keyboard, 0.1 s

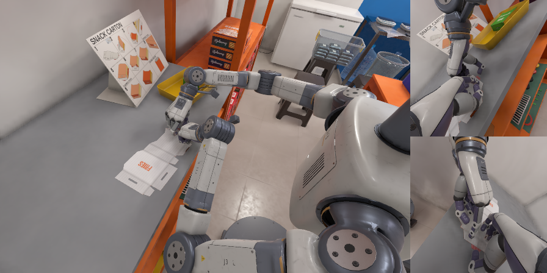R -37 572 558, -3 100 -6, -46 -7 -88, 29, tips 16 16 107, 16 77 107, 6 43 74, -10 40 66, -22 39 59. L 14 570 491, -6 100 6, 66 9 -75, 0, tips 33 -78 95, 29 -110 121, 5 -40 64, -10 -37 59, -22 -38 55. Base. Camera 579, 8 72 68, 99 -11 0

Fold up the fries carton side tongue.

R> f4 L> d1 f5
